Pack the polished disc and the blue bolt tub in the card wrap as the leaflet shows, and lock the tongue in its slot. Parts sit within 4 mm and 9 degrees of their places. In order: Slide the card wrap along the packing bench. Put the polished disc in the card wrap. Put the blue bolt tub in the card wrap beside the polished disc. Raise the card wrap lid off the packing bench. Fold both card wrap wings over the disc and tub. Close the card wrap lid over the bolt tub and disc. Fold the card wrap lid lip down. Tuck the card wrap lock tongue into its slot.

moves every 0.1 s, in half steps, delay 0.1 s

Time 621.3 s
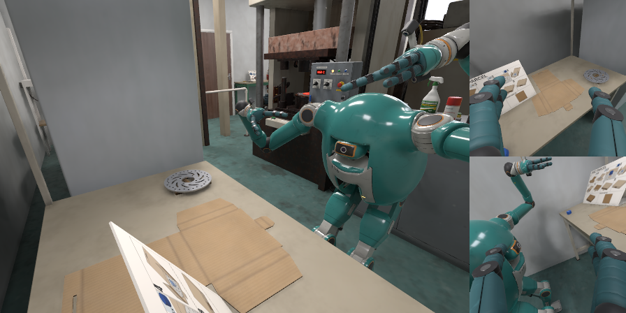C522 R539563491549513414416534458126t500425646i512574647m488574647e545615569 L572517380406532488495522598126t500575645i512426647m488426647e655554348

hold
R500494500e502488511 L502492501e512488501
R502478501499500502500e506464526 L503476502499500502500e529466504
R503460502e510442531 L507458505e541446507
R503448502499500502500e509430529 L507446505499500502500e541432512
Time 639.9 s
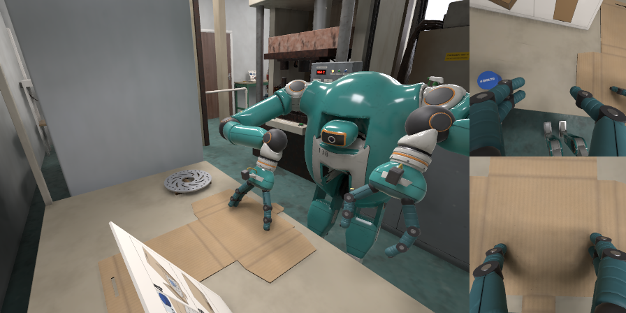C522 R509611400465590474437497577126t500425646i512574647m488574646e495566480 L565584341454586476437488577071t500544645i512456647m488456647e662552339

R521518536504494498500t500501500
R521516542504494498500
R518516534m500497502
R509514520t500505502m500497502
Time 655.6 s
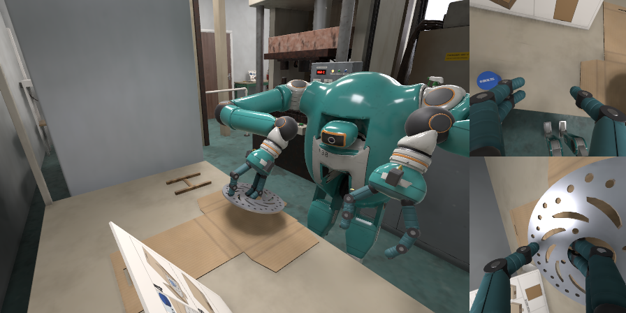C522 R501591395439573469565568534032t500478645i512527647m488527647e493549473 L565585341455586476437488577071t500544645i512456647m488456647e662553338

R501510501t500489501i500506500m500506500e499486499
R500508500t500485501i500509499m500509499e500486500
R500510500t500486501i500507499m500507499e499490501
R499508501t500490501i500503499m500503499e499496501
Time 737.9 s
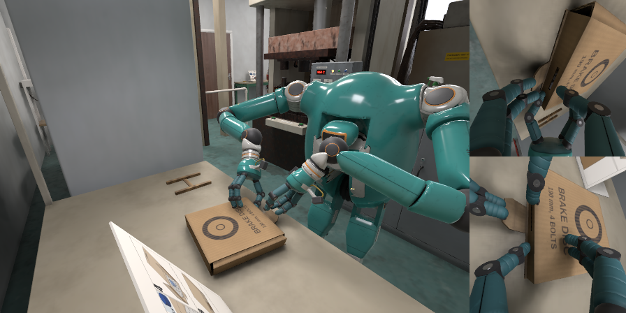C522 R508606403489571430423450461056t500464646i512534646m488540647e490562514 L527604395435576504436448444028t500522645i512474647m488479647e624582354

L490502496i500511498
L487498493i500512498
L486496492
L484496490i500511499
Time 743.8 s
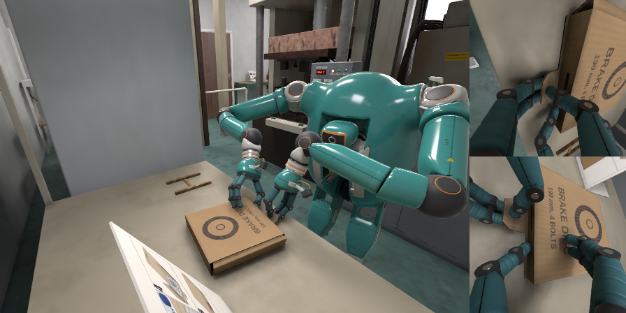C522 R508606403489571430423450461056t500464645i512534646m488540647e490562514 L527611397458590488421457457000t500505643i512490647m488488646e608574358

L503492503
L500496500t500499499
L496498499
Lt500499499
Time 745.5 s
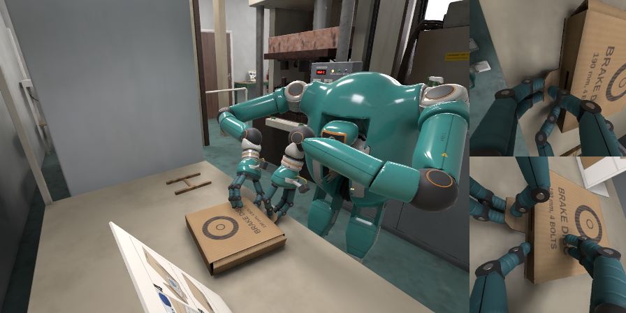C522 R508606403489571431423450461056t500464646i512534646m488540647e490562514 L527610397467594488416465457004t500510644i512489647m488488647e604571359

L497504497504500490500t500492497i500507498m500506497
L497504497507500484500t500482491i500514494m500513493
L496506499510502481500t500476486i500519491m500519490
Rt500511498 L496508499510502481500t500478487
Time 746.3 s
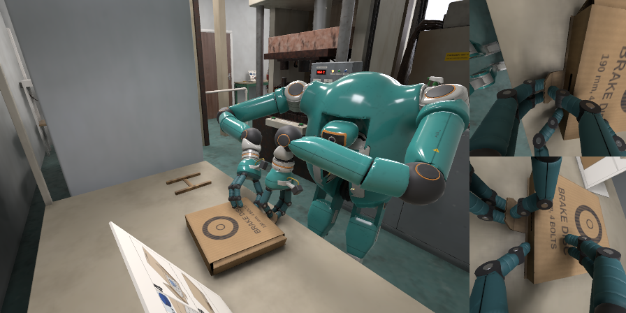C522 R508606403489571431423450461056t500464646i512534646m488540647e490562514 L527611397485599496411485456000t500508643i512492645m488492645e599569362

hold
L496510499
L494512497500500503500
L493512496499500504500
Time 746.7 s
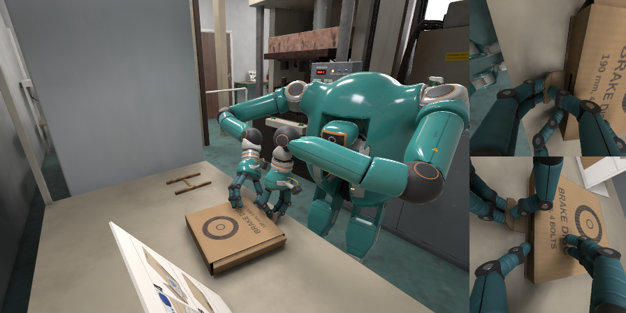C522 R508606403489571431423450461056t500464646i512534646m488540647e490562514 L527611397486599496411486456000t500507643i512492645m488492645e598568362

L493512496499500504500
Rt500511498 L493512496t500482490i500518491m500518491
hold
hold
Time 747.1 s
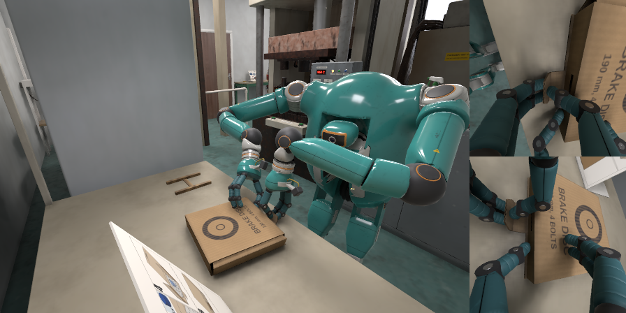C522 R508606403489571431423450461056t500464646i512534646m488540647e490562514 L527612397483598496412483456000t500506643i512492645m488492645e599569362

hold
L499502499500498511500t500484492i500517492m500517492
L504494501502498524500t500493497i500508497m500508497
L510490501503498528500t500500499i500499500m500499500
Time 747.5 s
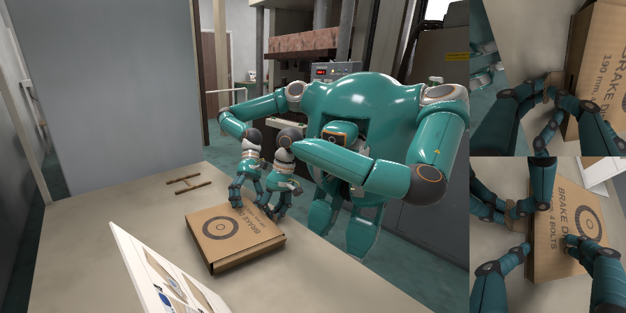C522 R508606403489571430423450461056t500464646i512534646m488540647e490562514 L527612397480598495413480456000t500507643i512492645m488492645e601570361

L511486503505496530500t500501499i500497500m500498500
L511482500506496534500t500500499i500496500m500497500
L510482496508496535500t500502499i500495500m500496499
L505488491511494532500t500510501i500490501m500490500
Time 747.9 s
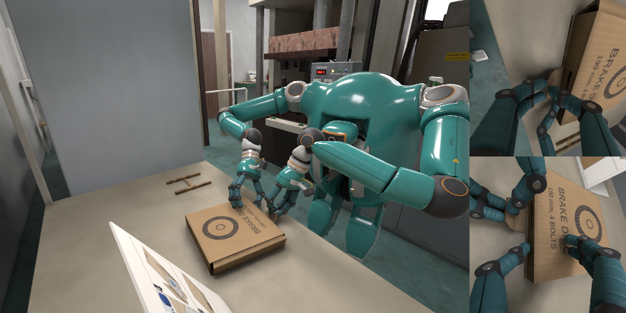C522 R508606403489571430423450461056t500464646i512534646m488540647e490562514 L529608397457590498421461453002t500509643i512490645m488490646e612575356

L500490492511494529500t500520502i500481501m500481501
L496492490510494524500t500527502i500475501m500475501
L494494489512496520500t500522502i500479501m500479501
L494498492506498511500t500514500i500486500
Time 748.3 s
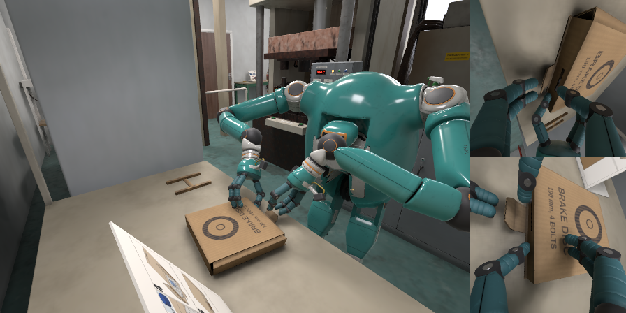C522 R508606403489571430423450461056t500464646i512534646m488540647e490562514 L529605396438579502433449446038t500528645i512473646m488472647e623581354

Lt500506500m500494500
hold
Lt500501500
L496500496
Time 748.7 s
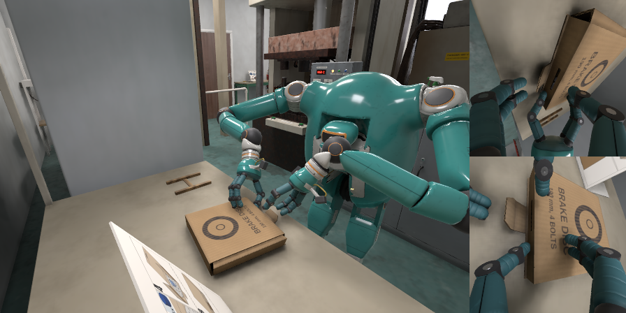C522 R508606403489571430423450461056t500464646i512534646m488540647e490562514 L529604395434575503436447444065t500541645i512459646m488460647e626583354

L487486493
L479474488
L477484489
L481500490
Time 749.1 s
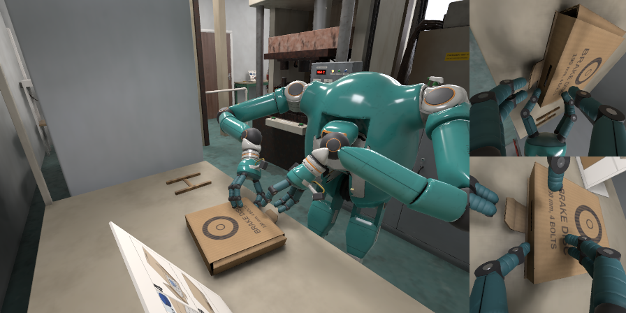C522 R508606403489571430423450461056t500464646i512534646m488540647e490562514 L526600394434575503436447444065t500542645i512459646m488459647e624581353

L487510493
L487510493
L489508495501500501500
L487508493
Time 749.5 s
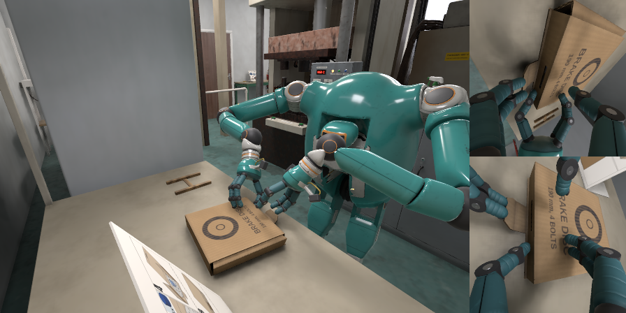C522 R508606403489571430423450461056t500464646i512534646m488540647e490562514 L524601393435576503436447444066t500542645i512457646m488459647e622580353

Li500503501
Li500505501
Li500507501
Li500508501
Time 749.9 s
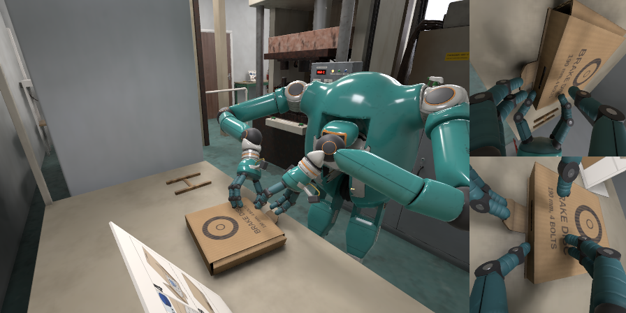C522 R508606403489571430423450461056t500464646i512534646m488540647e490562514 L523602392435576504436448444067t500542645i512454646m488459647e622580353

Li500509501
L489506495i500509501
L486508492i500510501
L483508489i500511501e499496499
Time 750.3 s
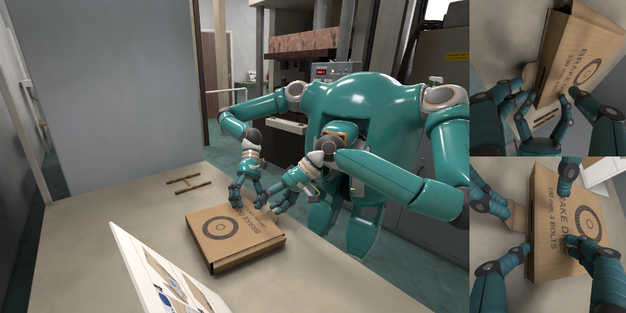C522 R508606403489571431423450461056t500464646i512534646m488540647e490562514 L523602392435576504436448444067t500542645i512455646m488459647e622580353

L481508488i500512501
Li500513501
L490510493i500511500
hold
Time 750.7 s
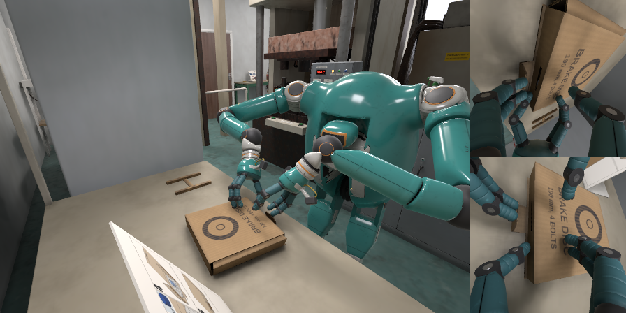C522 R508606403489571430423450461056t500464646i512534646m488540647e490562514 L521602391435576504436448444063t500542645i512462647m488459647e621579353

hold
Li500502500
Li500499500
hold
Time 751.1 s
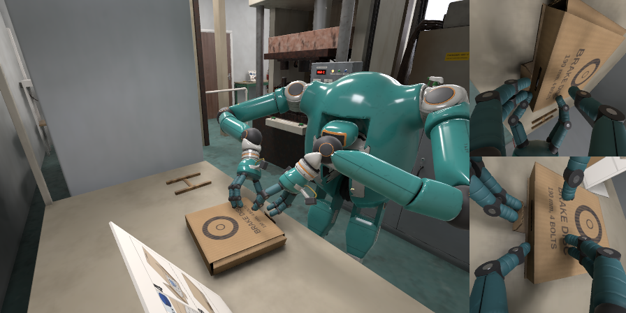C522 R508606403489571430423450461056t500464646i512534646m488540647e490562514 L521602391434575504436447444062t500542645i512465647m488459647e621579353

L493504493i500497500
L487502490i500497500
L483500489i500497500
L483500492i500498501
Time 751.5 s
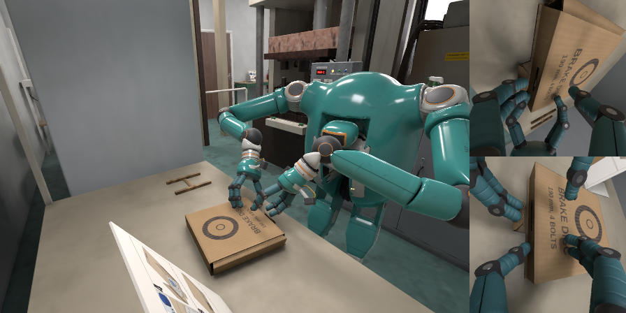C522 R508606403489571430423450461056t500464646i512534646m488540647e490562514 L520602391434575504436447444064t500542645i512461646m488459647e621579353

L487502493i500498501
hold
hold
hold
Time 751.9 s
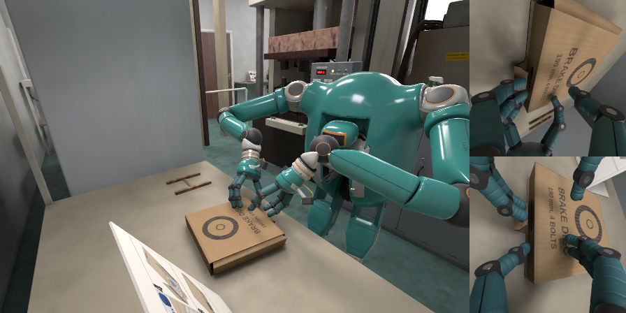C522 R508606403489571430423450461056t500464646i512534646m488540647e490562514 L518601390434575504436447444065t500542645i512459647m488459647e620578353

L493504496i500499500
L490504496
L489504495
L489504495
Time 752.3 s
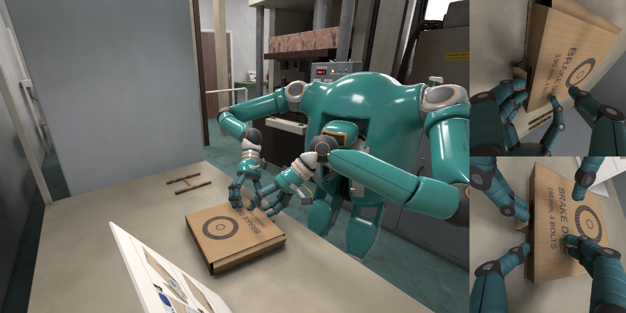C522 R508606403489571430423450461056t500464646i512534646m488540647e490562514 L518601389434575504436447444065t500542645i512458646m488459647e619578354

hold
hold
Li500501501
hold
Li500502501
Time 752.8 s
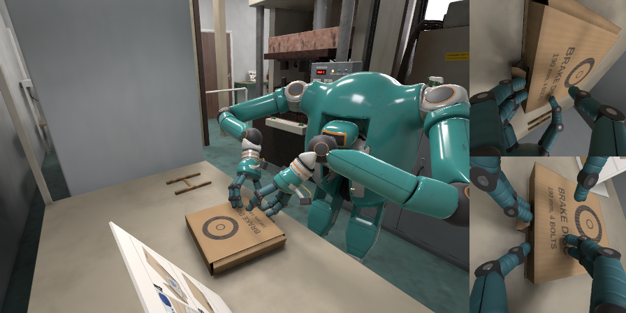C522 R508606403489571430423450461056t500464646i512534646m488540647e490562514 L517601389434575504436447444066t500542645i512458647m488459647e619578354

L494504497i500502500
L493502496
L491502495
L491502495
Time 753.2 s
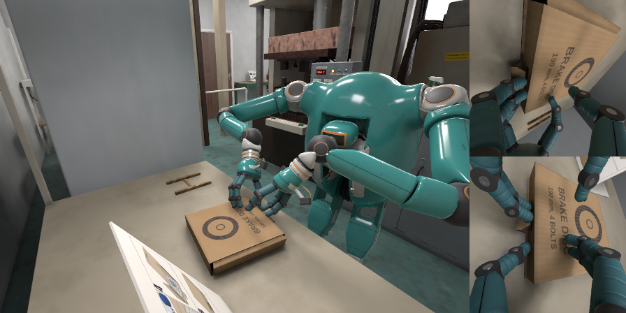C522 R508606403489571430423450461056t500464646i512534646m488540647e490562514 L517601389434575504436447444065t500542645i512459647m488459647e618578354

hold
hold
L496504499
hold
L499504499
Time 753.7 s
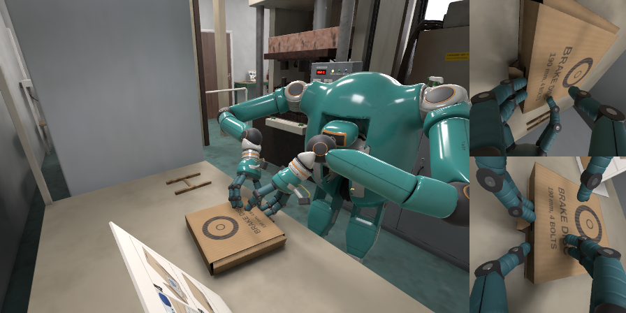C522 R508606403489571430423450461056t500464646i512534646m488540647e490562514 L516600389434575503437447444065t500542645i512459647m488459647e618577354

L509504505
L520506511
L527512512i500499500
L527516512
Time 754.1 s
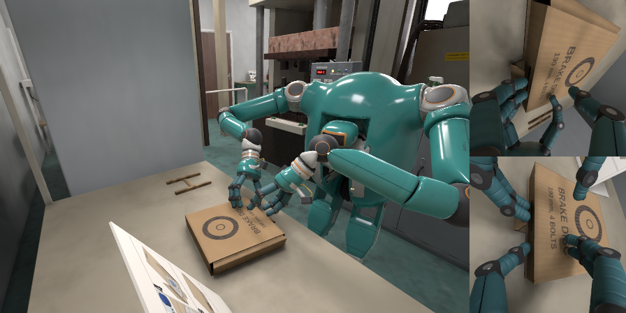C522 R508606403489571430423450461056t500464646i512534646m488540647e490562514 L519601390434575503437447444064t500542645i512461647m488459647e620578354

Rt500510498 L516520507
L501520501
L491512495
L486504492
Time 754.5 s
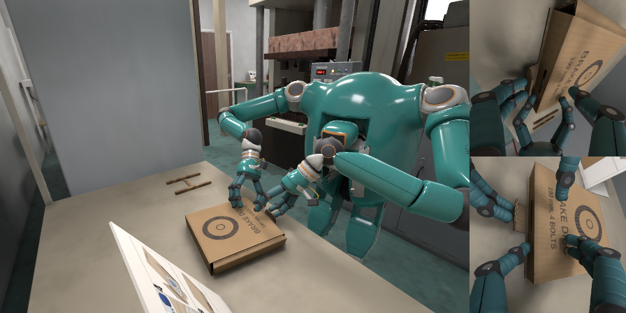C522 R508606403489571430423450461056t500464645i512534646m488540647e490562514 L523604392434575503437447444065t500542645i512460647m488459647e623581354

L483496492
L483492492
L481494490
L481496490
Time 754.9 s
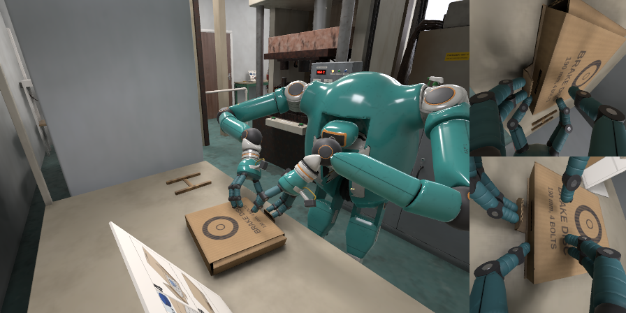C522 R508606403489571430423450461056t500464645i512534646m488540647e490562514 L520603391434575504436447444066t500542645i512457646m488459647e621580354

L481498490
L481502490i500505501
hold
Li500507501
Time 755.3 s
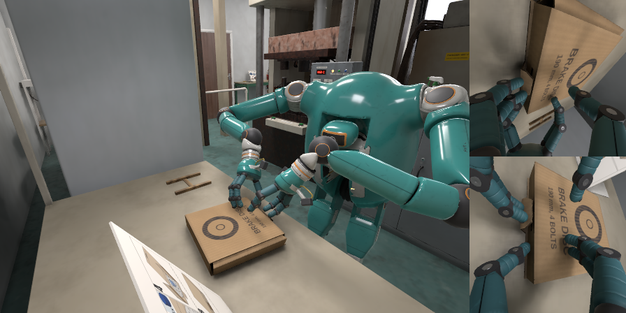C522 R508606403489571430423450461056t500464645i512534646m488540647e490562514 L518602390435576504436448444067t500542645i512455646m488459647e619578354

Rt500511499 Li500507501
Li500507501
Li500507501
hold
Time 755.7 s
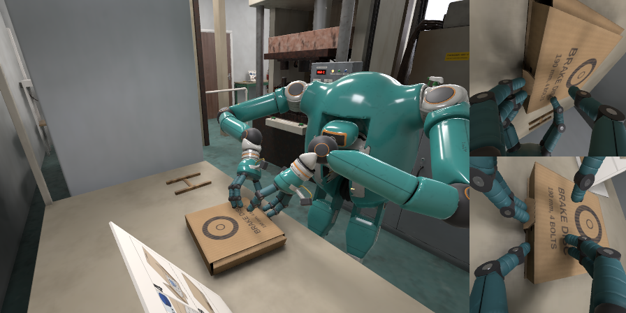C522 R508606403489571430423450461056t500464646i512534646m488540647e490562514 L518601390435576504436448444066t500542645i512458646m488459647e619578354

Li500506500
hold
hold
hold
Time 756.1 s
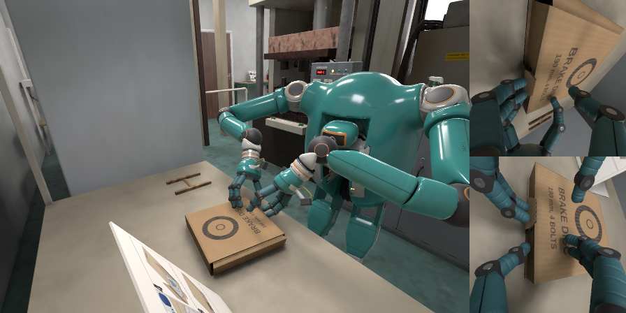C522 R508606403489571430423450461056t500464646i512534646m488540647e490562514 L517602390435576504436448444065t500542645i512460646m488459647e619578354

Li500504501
hold
Li500503501
L490506493
L486504492i500503500
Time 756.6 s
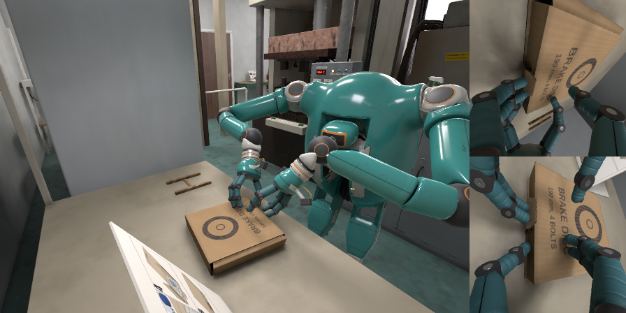C522 R508606403489571430423450461056t500464646i512534646m488540647e490562514 L517601390434575504436448444065t500542645i512460647m488459647e619578354

L486502492i500503500
hold
L500506500
L517508508
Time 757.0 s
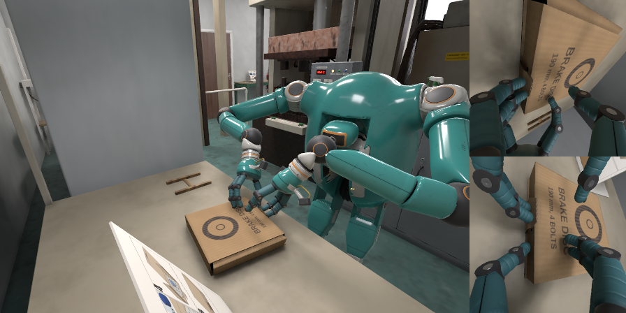C522 R508606403489571430423450461056t500464646i512534646m488540647e490562514 L516601389435576504436448444066t500542645i512457647m488459647e618578354

L527504512
Rt500511498 L527494512
L519492510i500501500
Li500498500
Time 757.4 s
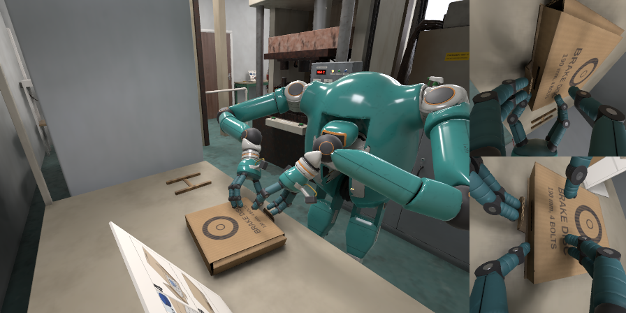C522 R508606403489571430423450461056t500464646i512534646m488540647e490562514 L522600392434575503437447444064t500542645i512462647m488459647e622579353

L499502499i500497500
hold
hold
L494498497
L489494495
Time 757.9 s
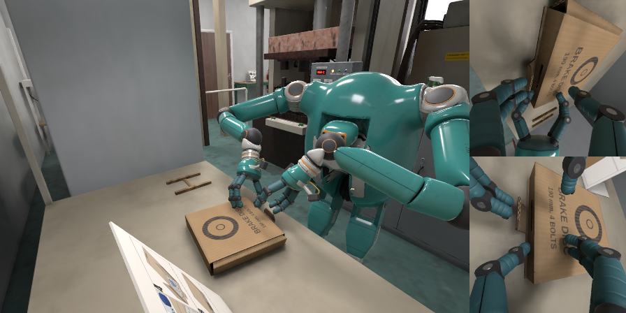C522 R508606403489571430423450461056t500464646i512534646m488540647e490562514 L523600392434575503437447444065t500542645i512460647m488459647e622579353

L483496492
L479502488
L476504488
L476504488
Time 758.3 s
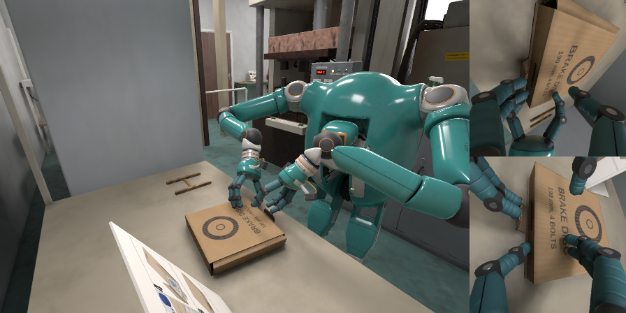C522 R508606403489571430423450461056t500464646i512534646m488540647e490562514 L520599391434575503437447444065t500542645i512459647m488459647e620578353

L481506490
L486508492
L489510495
L490512496
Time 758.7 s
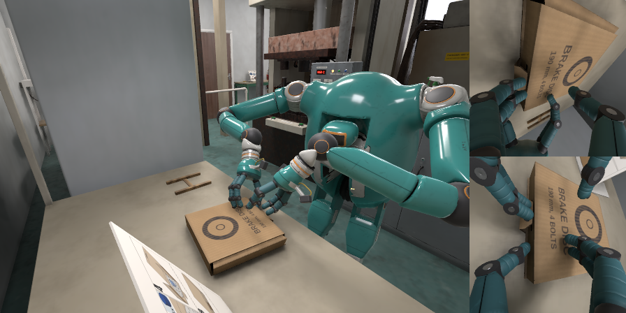C522 R508606403489571430423450461056t500464646i512534646m488540647e490562514 L517599389434575504436447444066t500542645i512458646m488459647e618577354

Li500503500
hold
L493510496i500504501
Rt500510498
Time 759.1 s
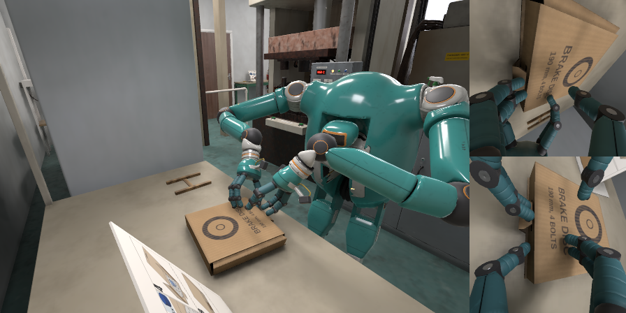C522 R508606403489571430423450461056t500464646i512534646m488540647e490562514 L517600389435576504436448444066t500542645i512457646m488459647e618577354

Li500505501
L494510497
L497510497i500505501
L499510499
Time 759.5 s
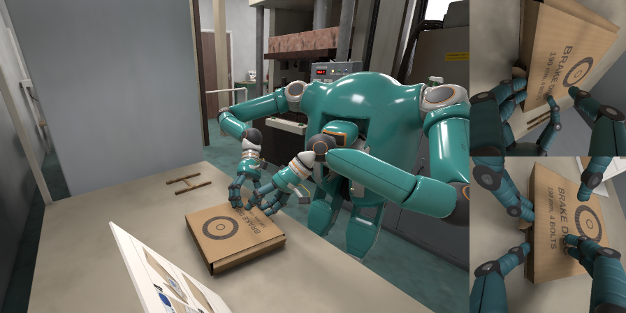C522 R508606403489571430423450461056t500464645i512534646m488540647e490562514 L516600389435575504436447444065t500542645i512460646m488459647e618578354

hold
Li500499500
L496504496
Li500498500
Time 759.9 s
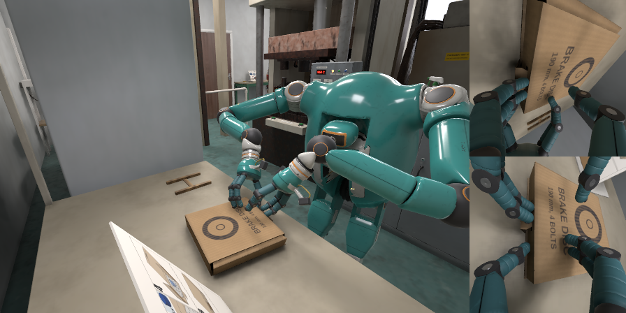C522 R508606403489571430423450461056t500464645i512534646m488540647e490562514 L516601389434575504436447444064t500542645i512462647m488459647e618578354

L496504496i500497500
hold
Li500497501
hold
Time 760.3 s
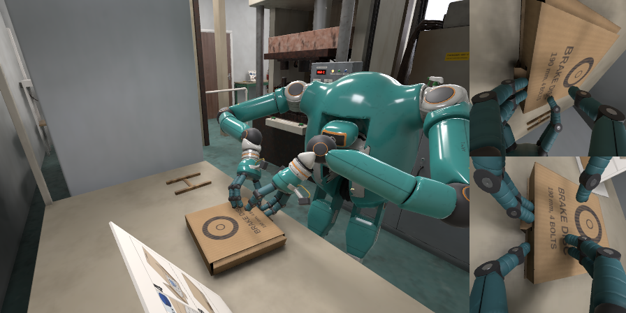C522 R508606403489571430423450461056t500464645i512534646m488540647e490562514 L516601389434575504437447444064t500542645i512461646m488459647e618578354

L496502496i500497501
L493500496
Rt500511499 L494496497i500497500
L497492497
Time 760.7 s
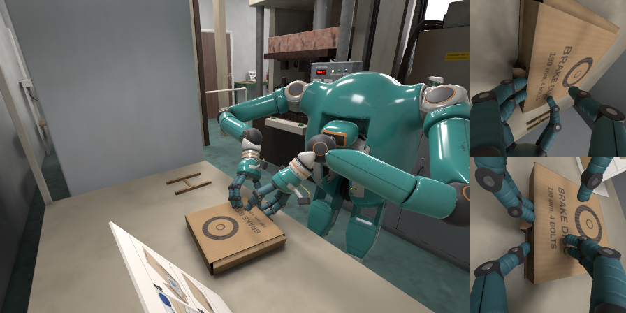C522 R508606403489571430423450461056t500464645i512534646m488540647e490562514 L516600389434575503437447444065t500542645i512459647m488459647e618578354

L504492501
L519496510i500501500e510496493
L526506511
L523516511i500502500
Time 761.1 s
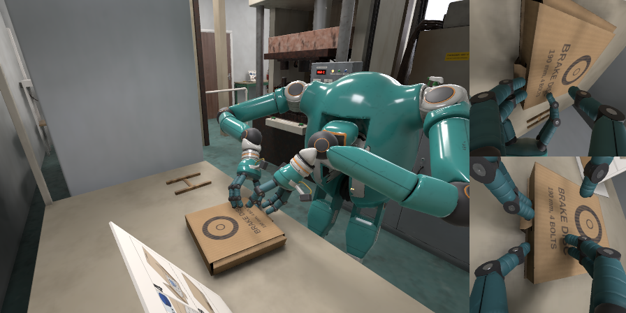C522 R508606403489571430423450461056t500464646i512534646m488540647e490562514 L518598390434575503437447444066t500542645i512457647m488459647e619577353

L514524508
L504526501
L497522497
hold
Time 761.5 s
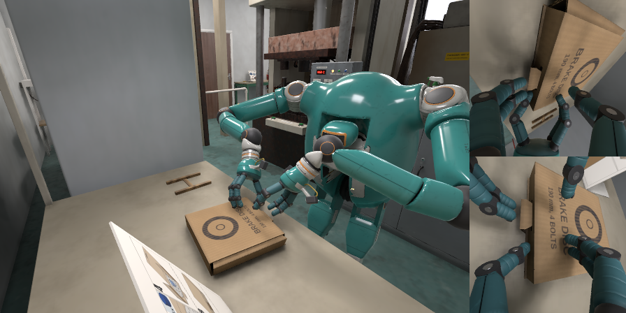C522 R508606403489571430423450461056t500464646i512534646m488540647e490562514 L522602392434575503437447444065t500542645i512459647m488459647e622580353

hold
Rt500511498
hold
L494504497
L489506495
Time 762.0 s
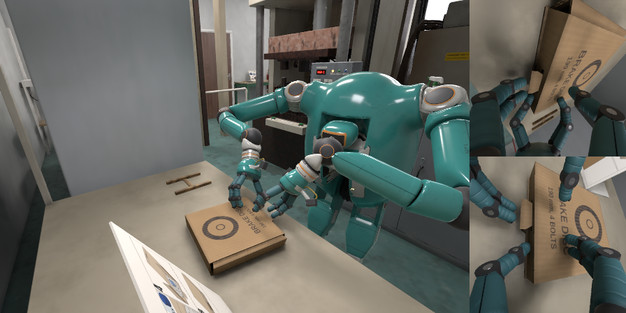C522 R508606403489571430423450461056t500464646i512534646m488540647e490562514 L521603391434575503437447444065t500542645i512459647m488459647e622580354

L484504493
L483500492
L481498490
L480498489
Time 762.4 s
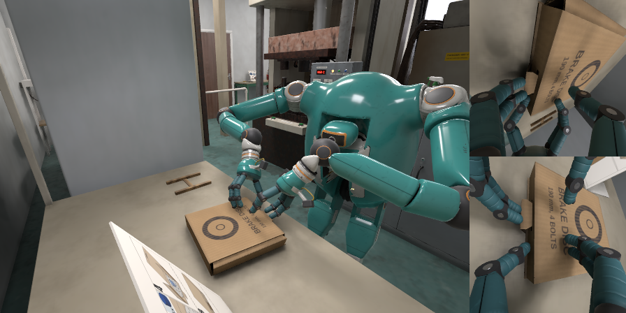C522 R508606403489571430423450461056t500464646i512534646m488540647e490562514 L519603390434575503437447444066t500542645i512458647m488459647e621580354

L480502489
L481504490
L486504492i500503500
hold
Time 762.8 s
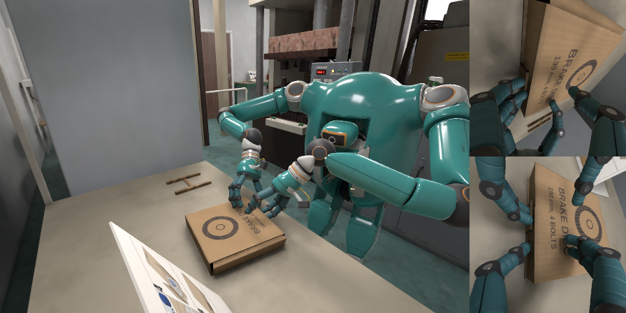C522 R508606403489571430423450461055t500465646i512534646m488540646e490562514 L516603389434575504436447444067t500542645i512456647m488458647e618579354

Li500505500
Li500506500
hold
L508504494500504500500i500507500m500502500
L534502491500514500500
L555498475497524500500i500506500m500501500
